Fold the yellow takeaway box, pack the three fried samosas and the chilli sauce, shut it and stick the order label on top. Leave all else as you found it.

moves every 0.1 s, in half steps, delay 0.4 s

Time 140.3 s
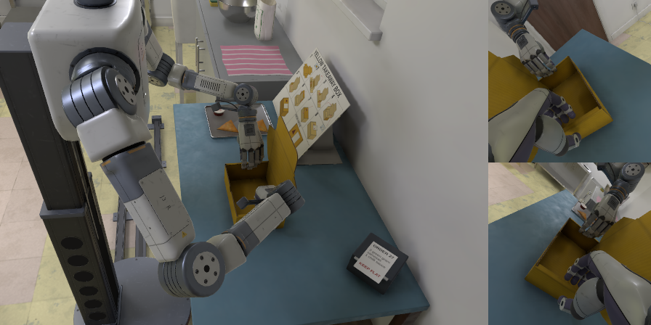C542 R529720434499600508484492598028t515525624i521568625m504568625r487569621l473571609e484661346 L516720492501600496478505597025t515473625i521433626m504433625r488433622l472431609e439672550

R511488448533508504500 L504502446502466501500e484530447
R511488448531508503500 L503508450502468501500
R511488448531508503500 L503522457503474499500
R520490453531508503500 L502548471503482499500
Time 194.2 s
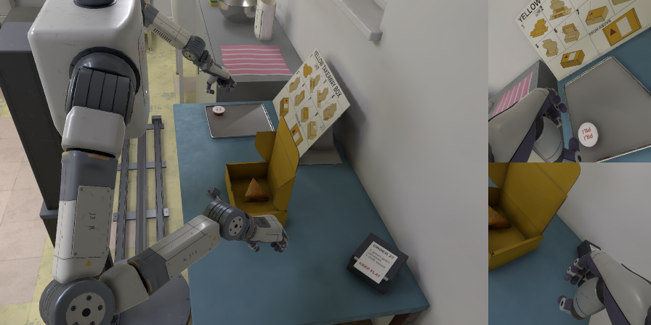C542 R527710400512599507588486546028t515525624i521568625m504569625r487569621l473571609e441657327 L494717588500600500405500468030t516484607i516422608m506456574r490460566l478461560e402622582

hold
L498502499
hold
hold
hold
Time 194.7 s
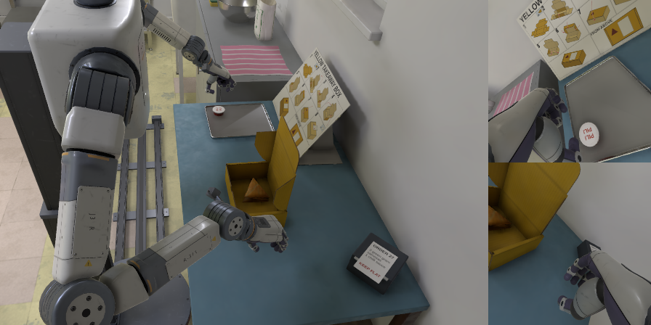C542 R527710400512599507588486546028t515525624i521568625m504569625r487569621l473571609e441657327 L493717588500600500405500468030t516484607i516422608m506456574r490460566l478461560e402622582

Li500500501
Lt501503506i500495508m500500507r500501502
Lt503511514i501485516m499495527r500502518l502503509
Lt501520516i502475514m498462547r498482546l500494533
Lt496524509i504482508m498440542r496446552l496465547
Lt500517503i504492502m499444523r497440537l490437534
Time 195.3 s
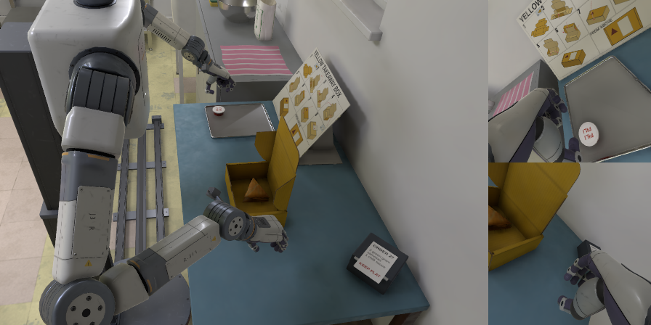C542 R527710400512599507588486546028t515525624i521568625m504569625r487569621l473571609e441657327 L493717588500600500405500468030t516484607i516422608m506456574r490460566l478461560e402622582

Lt499507500i503497500m500470504r500455511l492444511
Lt500503499m500490499r501481499l498469495
Lm500497499r501489498l501489495
L500502500t499494501i500509501m500506499r500503499l501505502
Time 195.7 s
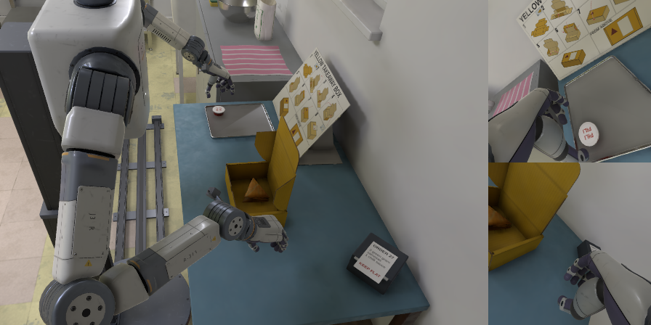C542 R527710400512599507588486546028t515525624i521568625m504569625r487569621l473571609e441657327 L493717588500600500405500468087t515507624i519397625m504413625r487430620l477445603e402622582

L500514500t500486501i500515501m500511500r500510499l500507503
L500528500t500484501i500514500m500512500l500510504
L502534501t500487500i500511499m500512500r500511500l500504501
L503534499t500495500i500505500m500510500r500505500l500504501
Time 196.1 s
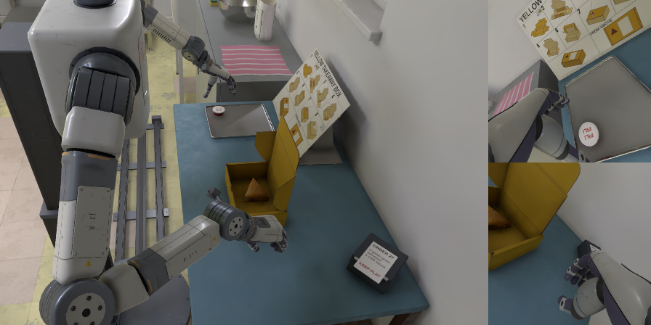C542 R527710400512599507588486546028t515525624i521568625m504569625r487569621l473571609e441657327 L493717588500600501405500468096t515512623i521395624m504394625r488396622l473401605e402623582

L501532498t500496500i500503500m500505500r500505500
L500532500t500497500i500502500m500499500r500503500
L502532501500500500500t500493500i500504500m500499500
L500532500t500499500i500501500m500501500
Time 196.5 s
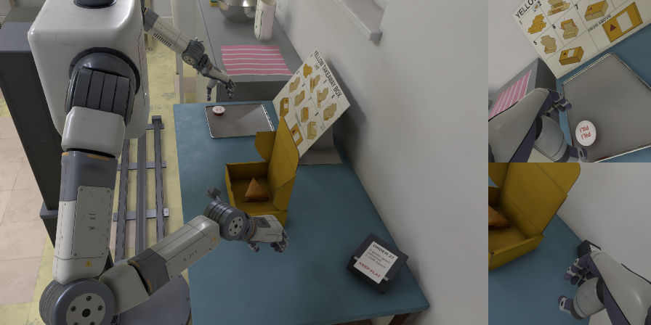C542 R527710400512599507588486546028t515525624i521568625m504569625r487569621l473571609e441657327 L493723588500600501405500468068t515495624i521413625m504410625r488410622l473410609e403628580

L500530500i500499500m500503500
L500530500
L499528502
L500524500
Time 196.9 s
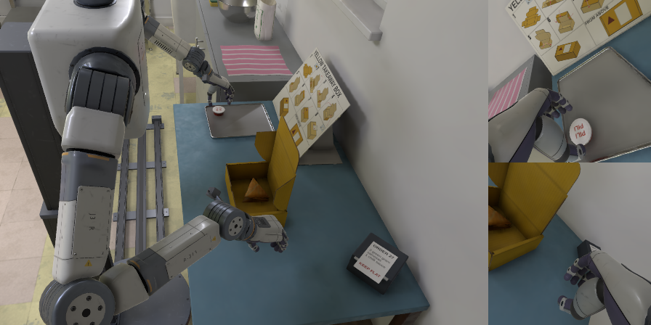C542 R527710400512599507588486546028t515525624i521568625m504569625r487569621l473571609e441657327 L494730588500600500405500468061t515490624i521416625m504412625r488414622l473412609e404634579

L500516500
hold
hold
hold
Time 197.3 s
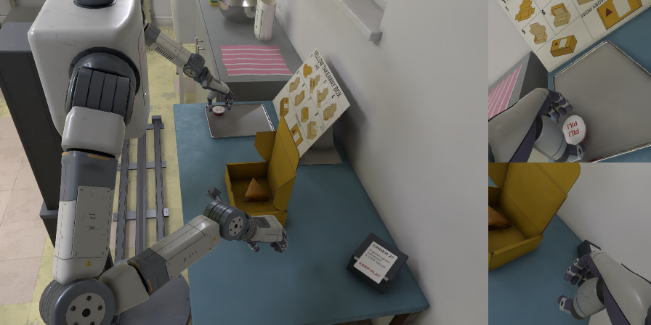C542 R527710400512599507588486546028t515525624i521568625m504569625r487569621l473571609e441657327 L493736588500600500405500468061t515491624i521415625m504414625r488414622l473412609e405639577

hold
Lt500495500i500506500m500505500r500505500l500505500
hold
Lt500495500m500505500r500505500
Lt500496500i500505500m500505500r500505500l500504500
Lt500496500i500505500m500505500r500505500l500504500
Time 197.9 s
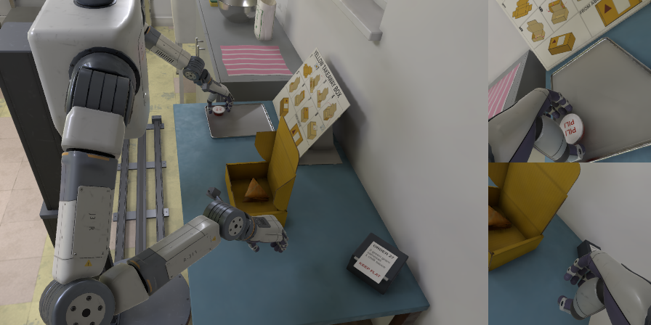C542 R527710400512599507588486546028t515525624i521568625m504569625r487569621l473571609e441657327 L494737588500600500405500468061t515491624i521415625m504414625r488414622l473413609e405639576

Lt500496500m500505500r500505500l500504500
Lt500501500i500499500m500501500r500505500l500505500
Lt500495500i500501500
Lt500491499i500503500m500501499
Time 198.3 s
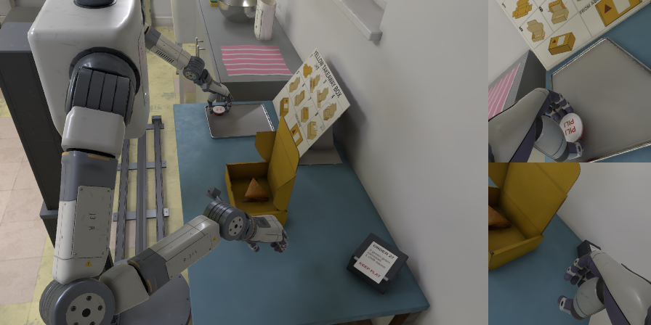C542 R527710400512599507588486546028t515525624i521568625m504569625r487569621l473571609e441657327 L494737588500600500405500468049t515486624i521422625m504421625r488421622l473419609e405639576

Lt501487498i500506499m500503499
Lt501490498
Lt500489498i500508499m500506499r500502500l500502500
Lt500490499
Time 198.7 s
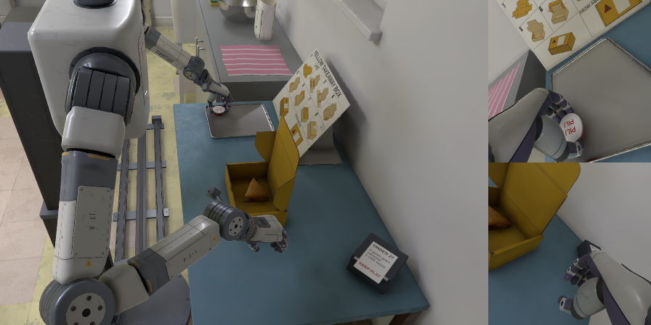C542 R527710400512599507588486546028t515525624i521568625m504569625r487569621l473571609e441657327 L494737588500600500405500468047t515485625i521423625m504422626r488427622l473425609e405639576

Lr500502500l500502500
Ll500502500
hold
hold
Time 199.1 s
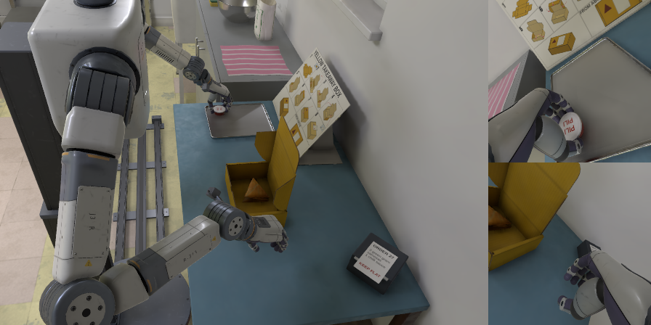C542 R527710400512599507588486546028t515525624i521568625m504569625r487569621l473571609e441657327 L494737588500600500405500468042t515482624i521425625m504423625r488428622l473426609e405639576

hold
L500498500
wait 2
L500496500
L500476500
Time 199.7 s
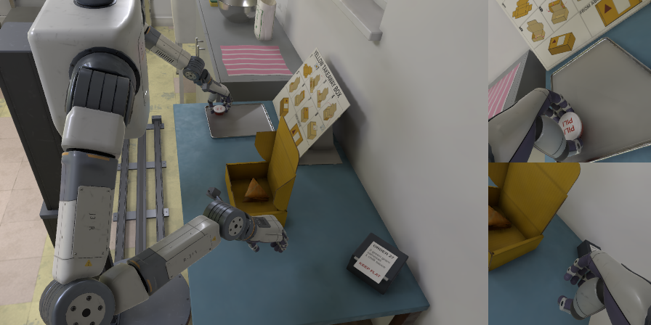C542 R527710400512599507588486546028t515525624i521568625m504569625r487569621l473571609e441657327 L494737588500600500405500468042t515482624i521425625m504424625r488429622l472428609e405639576

L501452498
L501428491
L503418476500502500500
L507436448500504500500
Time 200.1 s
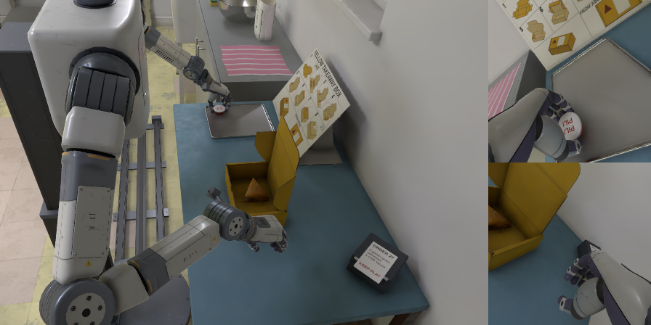C542 R527710400512599507588486546028t515525624i521568625m504569625r487569621l473571609e441657327 L494736588500600500405500468042t515482624i521426625m504424625r488429622l472428609e404638577

L512460418499506502500
L515480398499506502500
L517486390500506500500
L515490386500508500500e500556474
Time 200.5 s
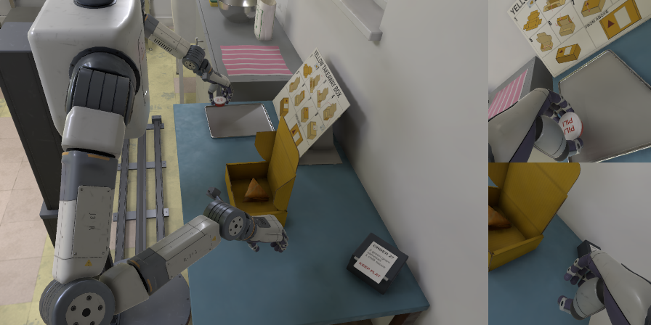C542 R527710400512599507588486546028t515525624i521568625m504569625r487569621l473571609e441657327 L494721585500600501405500469042t515482624i521426625m504424625r488429622l472428609e401628580

L515490386500508500500e507556474
L516490385498508499500e513564468
L517490388498506499500e516570463
L515490386500506500500
